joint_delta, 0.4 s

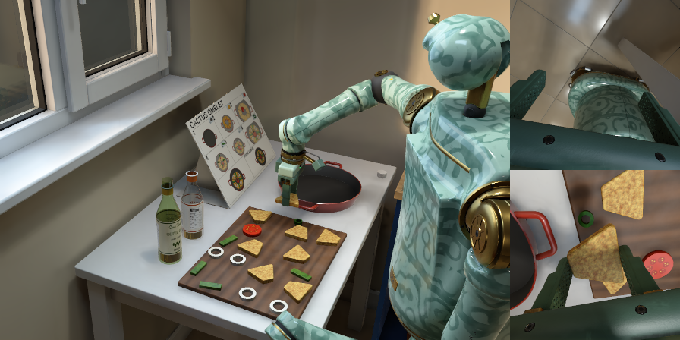R joints 39 84 -56 111 99 -82 71, 359 -452 862, 1 -1 -100, 34 94 0, 55. L joints 7 -2 -12 98 40 -122 53, 377 165 709, 0 0 -100, 0 -100 0, 110. Torso joints 337. Base. Camera 442 931 1662, 1 -89 -46, -100 -4 4

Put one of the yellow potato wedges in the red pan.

R434615454437538677288497 L500500500500500500500500 B500500500
